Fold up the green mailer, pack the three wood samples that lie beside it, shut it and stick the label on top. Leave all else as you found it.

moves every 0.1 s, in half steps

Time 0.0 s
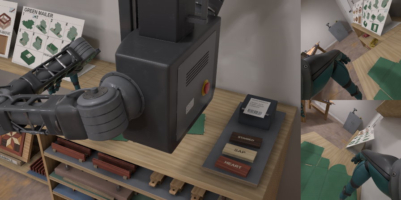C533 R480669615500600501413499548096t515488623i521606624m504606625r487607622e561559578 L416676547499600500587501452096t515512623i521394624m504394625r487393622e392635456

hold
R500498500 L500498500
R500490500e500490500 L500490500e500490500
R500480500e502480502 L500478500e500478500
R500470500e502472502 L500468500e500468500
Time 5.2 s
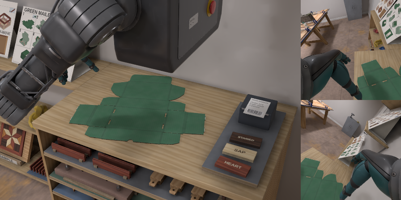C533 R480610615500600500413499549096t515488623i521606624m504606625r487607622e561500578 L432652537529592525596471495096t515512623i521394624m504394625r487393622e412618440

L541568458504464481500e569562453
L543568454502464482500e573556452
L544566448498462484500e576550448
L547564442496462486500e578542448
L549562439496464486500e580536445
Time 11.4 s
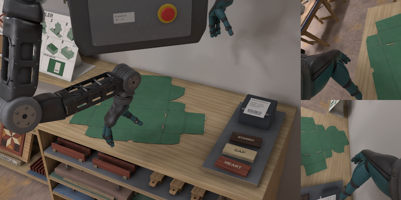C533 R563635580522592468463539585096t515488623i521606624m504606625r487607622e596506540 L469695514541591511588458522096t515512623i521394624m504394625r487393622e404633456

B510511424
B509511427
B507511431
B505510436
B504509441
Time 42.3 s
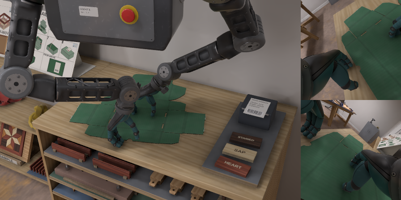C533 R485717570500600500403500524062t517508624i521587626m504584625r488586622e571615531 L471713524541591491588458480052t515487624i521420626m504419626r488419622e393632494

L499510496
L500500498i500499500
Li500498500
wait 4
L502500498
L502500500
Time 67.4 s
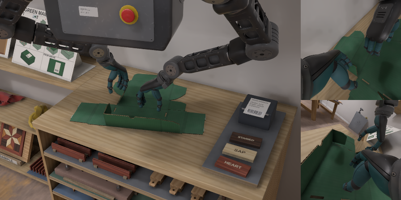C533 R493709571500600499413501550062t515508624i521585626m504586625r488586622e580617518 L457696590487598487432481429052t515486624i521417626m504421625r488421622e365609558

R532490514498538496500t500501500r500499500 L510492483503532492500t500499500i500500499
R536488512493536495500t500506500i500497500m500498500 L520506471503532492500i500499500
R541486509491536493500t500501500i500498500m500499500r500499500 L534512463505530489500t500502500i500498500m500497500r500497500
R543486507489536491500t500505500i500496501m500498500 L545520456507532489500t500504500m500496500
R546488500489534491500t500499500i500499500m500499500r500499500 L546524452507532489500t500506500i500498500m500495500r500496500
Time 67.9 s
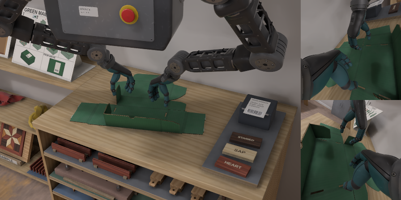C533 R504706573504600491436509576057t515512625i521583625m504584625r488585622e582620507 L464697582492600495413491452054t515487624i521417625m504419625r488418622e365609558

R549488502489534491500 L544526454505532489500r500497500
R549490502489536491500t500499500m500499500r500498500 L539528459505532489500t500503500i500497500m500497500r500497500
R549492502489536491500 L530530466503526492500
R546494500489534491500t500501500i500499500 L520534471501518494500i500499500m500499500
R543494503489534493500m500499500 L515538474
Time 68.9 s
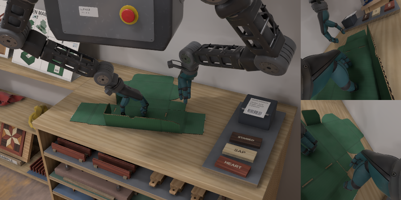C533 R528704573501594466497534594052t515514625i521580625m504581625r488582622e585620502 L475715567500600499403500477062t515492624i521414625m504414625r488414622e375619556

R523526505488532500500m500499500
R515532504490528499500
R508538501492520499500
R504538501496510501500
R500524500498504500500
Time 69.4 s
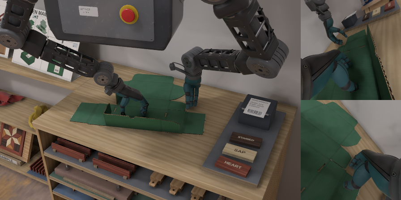C533 R532713574492591458517542589052t515513625i521580625m504581625r488581622e580623503 L475715567500600499403500476062t515492624i521414625m504414625r488414622e375618556

hold
hold
hold
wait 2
L500500502
L501500504
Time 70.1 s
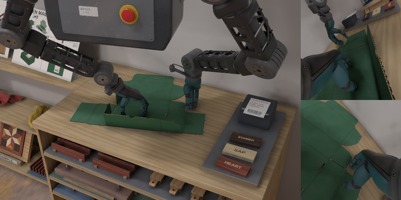C533 R532714574492590458518543589052t515513625i521580625m504581625r488581622e580624503 L475715567500600499403500476062t515492624i521414625m504414625r488414622e375618556

hold
hold
hold
L502504500
L500510500
L500514500
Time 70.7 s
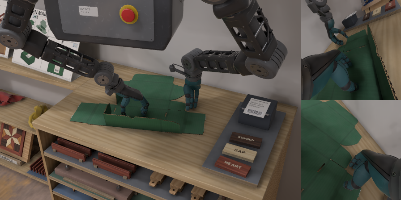C533 R532714574492590458518543589052t515513625i521580625m504581625r488581622e580624503 L475715568501600499403501477061t515492624i521415625m504416624r488414622e376619556

L498518498
L496520499
Lm500497501
Lm500496502
Lt500498501i500497501m499495502
hold
R500502500 L494522497m499494502
R500506502 L494526497t501498501i500496500m499493502
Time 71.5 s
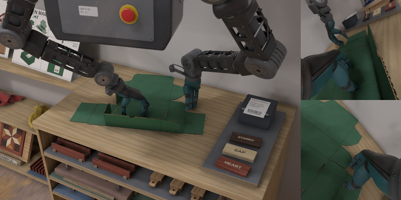C533 R532714574492590458518543589052t515513625i521580625m504581625r488581622e579624503 L476715568501600499403501477061t515493624i521417626m504417625r488414622e376619556

R501508504 L494528497
R502500498 Lt501497500i500495499m500492501
Lm500491501
Ri500502500 Li499494500
L494526497500500502500t501496500m499490502
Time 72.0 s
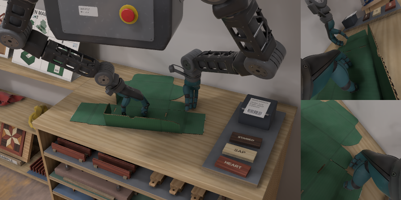C533 R532714574492591458518542589051t515513625i521580625m504580625r488581622e579624504 L476715568501600499403501477062t515493624i521415625m504417624r488414622e376619556

Lm499490502
Lm499490502
Lm500489502
R502500502 Li500496500
R499500506i500502501 Lt501496501m500488502
R495500509
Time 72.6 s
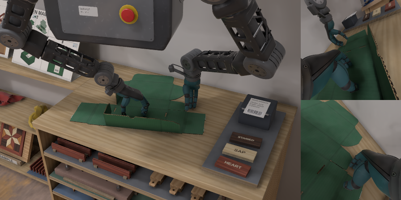C533 R531714575492590458518543589051t515513625i520578625m504580625r488581622e579624504 L476715568501600499403501477062t515493624i521414625m504416625r488414622e376619556

R493500505 Lt500496501
R490500503 Lm499487502
R502500498i502506500
R504500498 Lt500495500i500497500
Ri502507500 Lm499487502
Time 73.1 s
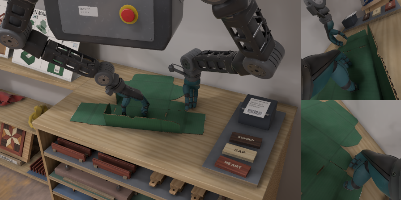C533 R532714575492590458518543589051t515513625i521578625m504580625r488581622e578624504 L476715568501600499403501477063t515493625i521413625m504416625r488414622e376619556

Ri502506500
Li500499500m499486502
Ri502507500
R498500500500500502500 Lt500495500
R494502501502500502500i501507500 Li500500499
Ri501507500 Lt500494500m499485503
R494500501i501508500 Li500501500
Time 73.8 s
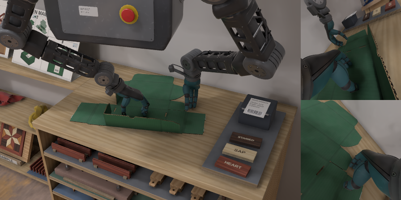C533 R531715575492591459518542589051t515513625i521579625m504580625r488581622e578624504 L476715568501600500403501477063t515493624i521413625m504416625r488414622e376619556

R494496501
R494488501 Li500501501m500484503
R494478503
R492468503 Li500501500m499483502
R488464504500498502500i503504501 Lt500493500m499483502
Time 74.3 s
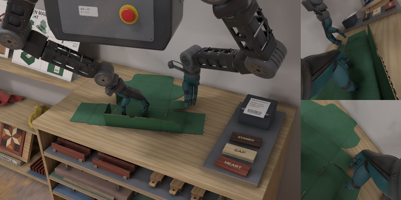C533 R531710575492591459518542589054t515513625i520584625m504580625r488581622e580623504 L476715568501600500403501477063t515493624i521414625m504416625r488414622e376619556

R484462502i503502501
R480462505
R474464505i503501500 Lm499482502
R472468504i503500500
R470472502 Lt500493500
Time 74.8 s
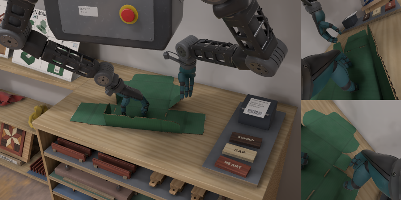C533 R526700577492591459518542589053t515513625i522583626m504580625r488581622e580623505 L476715568501600500403501477062t515492624i521415625m504415625r488414622e376619556

R476480501i502500500 Lm499482502
R486492500
Lm499482502
Ri501499500
hold
R511506495
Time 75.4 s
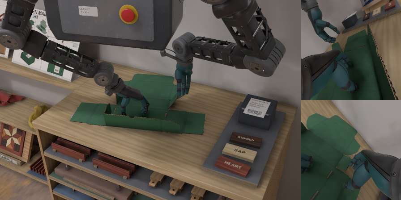C533 R523698577492591459518542589053t515513625i522582626m504580625r488581622e579623506 L476715568501600500403501477062t515492624i521415625m504415625r488414622e376619556

R533514490502500502500i500499500 Lm499481502
R551528485507500505500
R555544487511500511500i498499500 Lm498482502
R543556488514500514500e524492465
R523556493514502516500e509498475 Lt499494501
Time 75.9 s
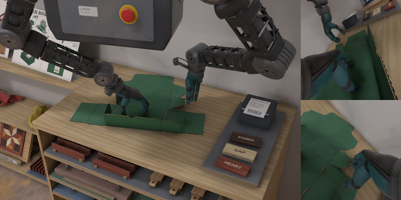C533 R533708575485593466515536592052t515513625i521580626m504580625r488581622e585621498 L475715568501600500403501477062t515491624i521415625m504414625r488414622e376619556

R504544498514502514500
R486526500514502512500
R474506501513502510500
R464488505511502507500 Lt499495500
R454472506
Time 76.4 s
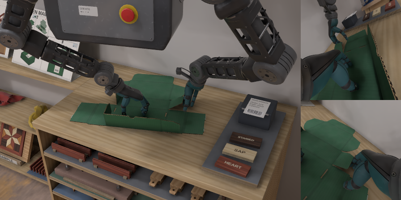C533 R528713576475594478513526596052t515513625i520580626m504580625r488581622e583623494 L476715568501600500403501477062t515491625i521415625m504414625r488414622e376619556

R448460507502500500500
R447460509502496498500 Lt500495499m499483502
R445466511501486492500
R443478511498476486500i501500500
R443494513499472480500
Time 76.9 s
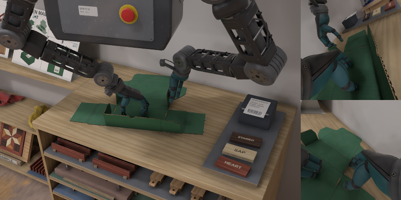C533 R513704578482595476505525597052t515513625i521580626m504580625r488581622e577626499 L476715568502600500403502477062t515492624i521415625m504414625r488414622e376619556

R449508513499474478500
R457520510499478478500i501500499e457510546
R467526506500482484500e464506537
R476530505501486492500
R486530504502488498500i500501500 Lt499495501
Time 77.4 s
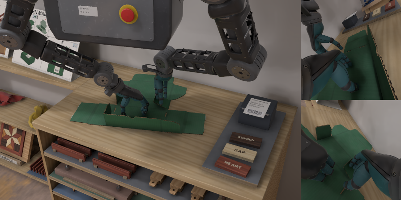C533 R503709581502597474491526596051t515513625i522579625m504580625r488581622e567629510 L475715568502600500403502477062t515492624i521415625m504414625r488414622e376619555

R492530503500490500500i500502501
R496524501500492500500
R500514500
R507502493500496500500
R517482490500494500500i500506501
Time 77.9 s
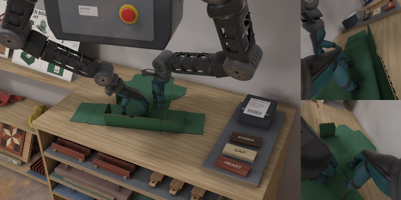C533 R501713582503597476484524596051t515513625i521578625m504580625r488581622e565629511 L476715568501600500403501477062t515492625i521415625m504414625r488414622e376619556

R529462490502490500500t500501500m500499500r500499500
R539448493506486501500i500501500
R540448495506478501500t500502500i500499500r500498500
R534454500504472501500t500508499i500495499m500498499
R525464507502468502500t501515498i500491499m500496499r500497500 Lt499495500
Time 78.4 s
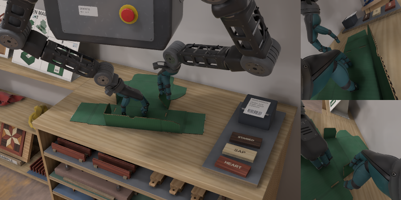C533 R509701581506598481468520593048t515516624i521580626m504579625r488580622e578623508 L476715568501600500403501477062t515492625i521415625m504414625r488414622e376619556

R517472510502466500500t501522496i500487498m500493499 Lm499483501
R513480510502466500500t500496501i500499501m500498501r500497500
R511490509500466502500t499489502i500503501e519472526
R509498507500464500500t499489502i500503501m500500501r500498500e516474528
R505500509500464500500 Lt499496500
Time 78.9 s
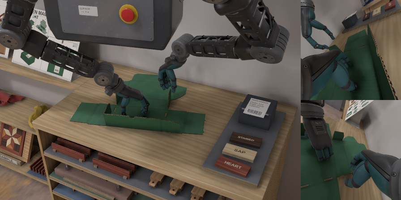C533 R513697584511598486440518578040t515520624i521574626m504575626r488576622e584616514 L476715568501600500403501477062t515492625i521415625m504414625r488414622e376619556

R503500508500464502500t500503500i500498500r500497500 Lm499484502
R503502508500464502500t500501500m500499500
R501502506500464500500t500504500i500498500m500498500r500497500
R497502506500464500500t500507499i500496499m500497499
R495504507500464500500t500502500i500498500m500499500r500498500
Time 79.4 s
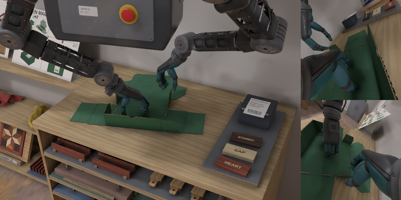C533 R512697586515598491417517553033t515524624i521571625m504572625r488572622e585611521 L476715568501600500403501477062t515492624i521415625m504414625r488414622e376619556

R493504507500464502500t501507498i500495499m500497499
R495502507500470502500t500498500i500500501m500498500
Ri500501500
R502500500500496500500
hold
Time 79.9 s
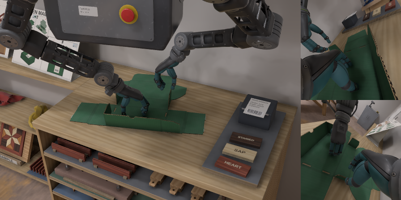C533 R511697588515599494408516536030t515524624i521570625m504570625r488571622e582610525 L476715568501600500403501477062t515492624i521415625m504414625r488414622e376619556

hold
Lm499485502
hold
R506502497
hold
Lt499496499
hold
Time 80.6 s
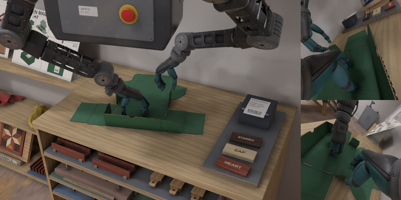C533 R511698588515599494408516536031t515524624i521570625m504570625r488571622e583610524 L476715568501600500403501477063t515492624i521415625m504414625r488414622e376619556

hold
R504512499500498498500t500502500i500498500m500499500r499498500
R504524499t500504500r500496500 Lt498496501
R504532499500496500500t500503500i500497500m500497500
R506534499500496500500t500504500m500498500r500496500
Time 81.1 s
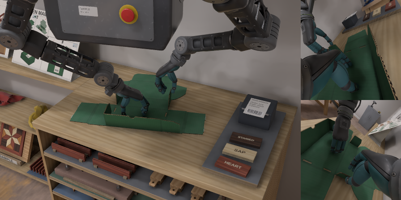C533 R512703588516599494407517533025t515527624i521567625m504568625r488567622e581612525 L476715568501600500403501477063t515492624i521415625m504414625r488414622e376619556

R506532499500496498500t500502500i500497500m500497500
R504526499t500505499i500497500m500499500 Lt498495500
R504516499t500500501i500498500m500498500
Rt500506499i500497500
Rt500498500i500501500m500501500
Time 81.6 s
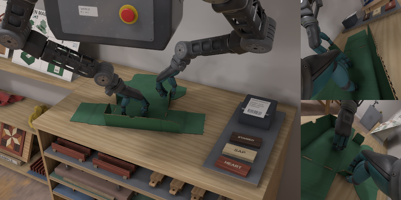C533 R512708588517598494407518532017t515532624i521563625m504565625r487565622e578614525 L476715568501600500403501477062t515492624i521415625m504414625r488414622e376619556

Rt500504500i500496500m500496500r500495500 Lm500485503
Rt500502501i500496500
Rm500495500r500495500 Lt498495501
Rt500504500i500495500m500495500r500495500
Rt500505500m500495500r500495500
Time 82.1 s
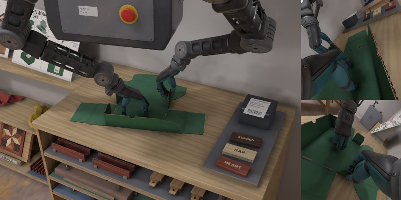C533 R512708588517598494407518532008t515535625i521558625m504559625r487558622e578614525 L476715568501600500403501476062t515492625i521415625m504415626r488414622e376619556

Rt500505500i500495500m500495500r500495500 Lt498495500m499484502
Rt500505500i500495500m500495500r500495500
Rt500500499i500495500m500495500r500499500 Lt499497500i500502500m500496501
Rt500504499i500499500m500499500r500498499 Lt500494500i500504500m500501500
Rt501512496i499496498m500499499r500497499 Lt500492500i500505500m500502500
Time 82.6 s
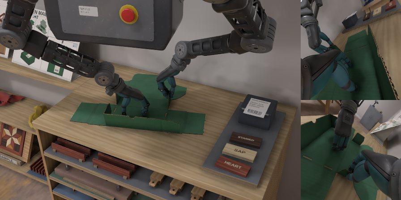C533 R513708588517598494407518532001t515537625i521552625m504554626r487555622e578614525 L476715568501600500403501477062t515494625i521417625m504416625r488414622e376619556

Rt502521493i499493496m500497498r501497499 Lt500492500i500502500
Rt502524490i499490495m501494496r501496498 Lt500493500
Rt502522491m501494497r501495498 L491528495t500495500i500499500m500499500
R502500500500500500500 Lt500496500
Lm500498501
Lt500496500
L489528495t500497500i500498500
R499498496
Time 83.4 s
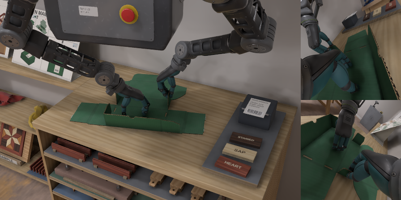C533 R513708588517598495407518532000t515539624i520552624m505554625r487555622e578614525 L476715568501600499403501477063t515495624i521417625m504417624r488414622e377619556

R496492484504504503500e517496490
R490486471509508507500e529496472 Li500498501
R489488459511510509500e531500460
R486492451511508511500 L489530493
R483498448511510511500 L489530495
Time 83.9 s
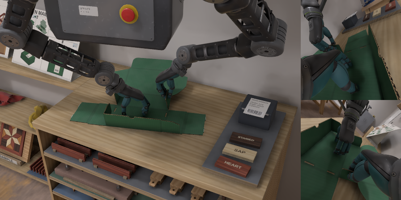C533 R510705581510599504408508538000t512539624i520551624m505554625r487555622e584613518 L477715568502600499403501477062t515495624i521418625m505417624r488414622e376619556

R479506448511512511500t506522491
R477514448511516511500
R478522450511520509500t509521491
R472530455511524509500
R473536463509524507500t511520492i500489495m500494497
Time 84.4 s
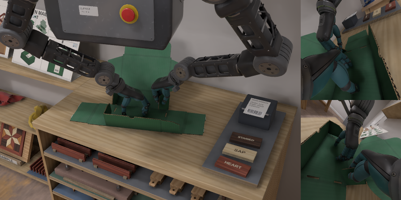C533 R504708573504599516416495554000t512541623i520554625m505554625r488554622e584621501 L477715568502600499403501477062t515496624i521418625m505418624r488414622e377619556

R480540472507520505500
R488540481504514503500t509518493i499485494
R494540487
R497538492t504518493i499483493m500496498
R501534492
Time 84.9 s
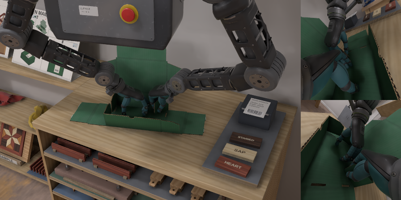C533 R501714571503598520420490560000t519542623i520555626m504552624r488549620e577627492 L477715568502600499403501477062t515496624i521418625m505417624r488414622e377619556

R503526492496502499500t499519492i500487495
hold
R503522494
hold
hold
R503526494
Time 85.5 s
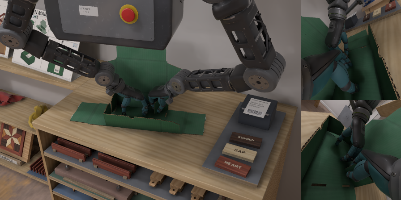C533 R501715571503598521421490560000t518543623i519556626m504552624r489549620e576628492 L477715568502600499403501477062t515496624i521418625m505418624r488414622e376619556

R503530496
R505532495
hold
hold
hold
R505532493486500502500 L487528496
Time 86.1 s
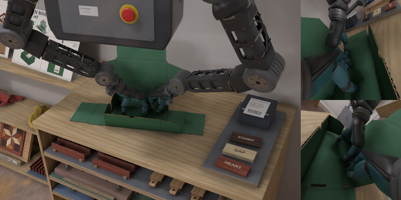C533 R501715571503598522421489560000t518544623i519557626m504553624r489548620e576628492 L477715568502600499403501477062t515496624i521418625m505418624r488414622e376619556

R507532495481500507500
R508528497479502509500
R507530495477502509500
R509532493477500509500
R509532493479500507500
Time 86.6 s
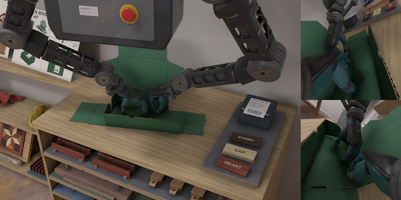C533 R501715571494599510421489561000t517544623i519557626m504553624r489549620e580624501 L477715568502600499403501477062t515495624i521418625m504417624r488414622e376619556

R509532491482502504500
hold
hold
hold
R507534489496502497500
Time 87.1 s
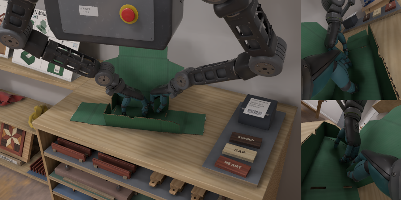C533 R501715572492599507422489561000t517544623i519557626m504553624r489549620e581622504 L477715568502600499403501477062t515495624i521418625m505417624r488414622e376619556

R506534487499502494500
R506534487501500492500
R506534487501500492500
R505532489503502492500
R505532489501502492500
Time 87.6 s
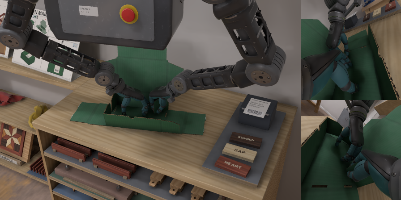C533 R501716571498599516421489561000t517544623i519557626m504553624r489549620e578626497 L476715568502600499403501477062t515495624i521418625m504417625r488414622e376619556

R505532491497500494500
hold
R505530493494502497500
hold
R507530493
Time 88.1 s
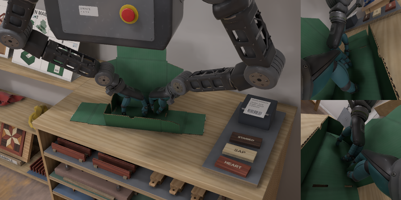C533 R501717571499598518421488560000t517545623i519557626m504553624r489549620e577627495 L476715568502600499403501477062t515495624i521418625m504417625r488414622e376619556

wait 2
R505532493493500495500
R505534491495500493500
R505534491495500493500
R505532491495502495500
hold
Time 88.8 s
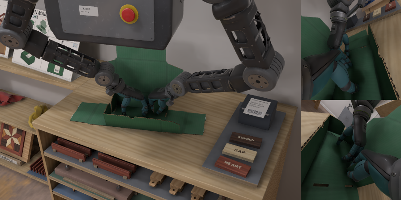C533 R501717570501598520421489560000t517545623i519557626m504553624r489548620e576628493 L476715568502600499403501477062t515495624i521418625m504417625r488414622e376619556

R505534491
R507534491493500495500
hold
hold
L488486498
L475470497501498506500
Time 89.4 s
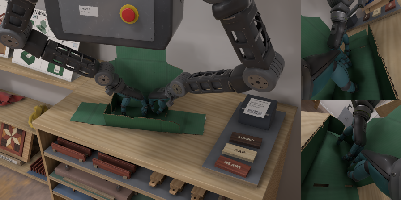C533 R501717570501598520421488560000t517545623i519557626m504553624r489549620e575628493 L475714568500600499403500477062t515493624i521416626m504415625r488414622e375618556

L472446502502494504500i500498500m500499500
L466434500501488506500t500498500i500500499m500501500r500501500
L464436501499478506500t500499500
L464448499497468506500t500498500
R505536493 L461460497497464506500t500499500r500501500
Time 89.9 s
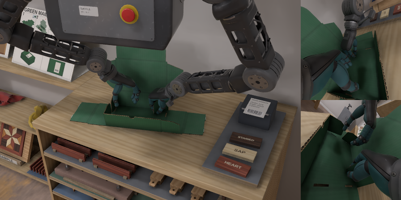C533 R501717570501598520421488560000t517544623i519557626m504553624r489549620e576628493 L467699568496600499408496461060t515491624i521416625m504416625r488415622e364612552

L460466499497464506500t500498500i500502501r500501500
L458472499497464508500t499499500i500501501m500501500r500501500
L456480502497462508500r500503500e478486483
L454488504497464506500t500495500i500503500m500502500
L452494506497464506500i500504500m500505500r500504500
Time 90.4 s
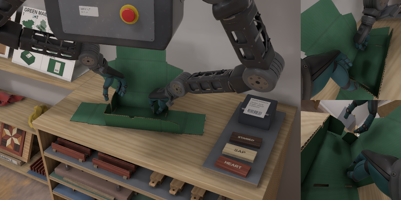C533 R501717570501598520421488560000t517544623i519557626m504553624r489548620e575628493 L455692568492599493427489432056t515489624i521417626m504417625r488418622e357607546

L448500507495466507500t500492500i500504500m500503500
L447504509493466505500t501482498i500510499m500506499r500505500
L443506509493466505500t500497500i500503500m500502500
L441510510495466505500t501489498i500508499m500506499r500505500
L437510512495468505500t499502500i500501500m499500500
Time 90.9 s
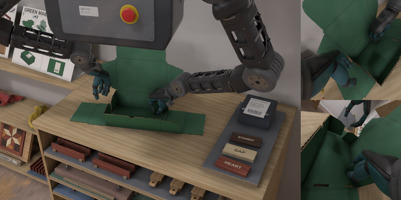C533 R501717570501598520421488560000t517544623i519557626m504553624r489548620e575628493 L441692571491598484453482414036t516476624i521426625m504424625r488424622e351602542

L435512512493468505500t500494499i500505499m500502500r500504500
L437514512493468505500t499505501i500500501m500504500
L437514514493470505500t500503501m500500501
L431518513491480505500t500504501i500498500m500499500
L425522514488490504500t500505500i500497499m500497500r500497500
